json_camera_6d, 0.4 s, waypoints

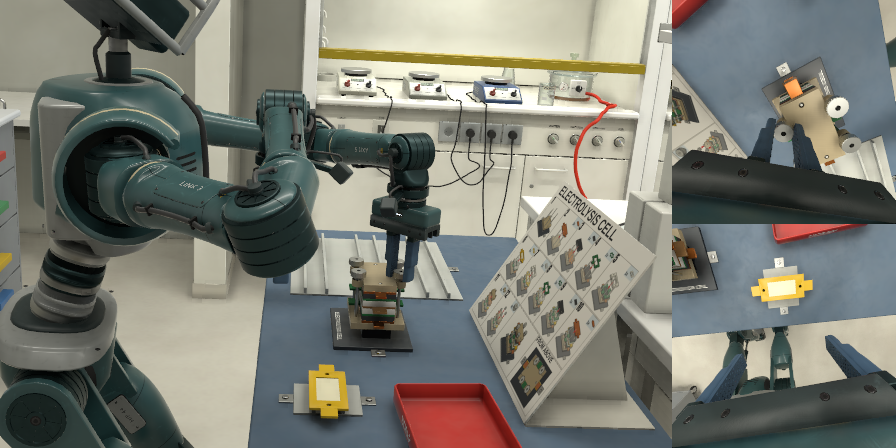R -84 50 1213, -6 96 28, 16 29 -94, 110. L 109 81 1465, -7 96 28, -78 -23 58, 24. Base. Camera 619, 5 -96 -29
{"right": {"position": [-0.084, 0.050, 1.213], "rotation": [0.985, 0.011, 0.173, 0.162, 0.290, -0.943], "gripper": 0.110}, "left": {"position": [0.109, 0.081, 1.465], "rotation": [-0.621, 0.179, -0.763, -0.781, -0.230, 0.581], "gripper": 0.024}, "base": [0.000, 0.000, 0.000]}

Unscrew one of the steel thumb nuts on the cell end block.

{"right": {"position": [-0.083, 0.051, 1.213], "rotation": [0.985, 0.012, 0.173, 0.162, 0.290, -0.943], "gripper": 0.110}, "left": {"position": [0.113, 0.083, 1.465], "rotation": [0.230, 0.291, -0.929, -0.972, 0.011, -0.237], "gripper": 0.000}, "base": [0.000, 0.000, 0.000]}
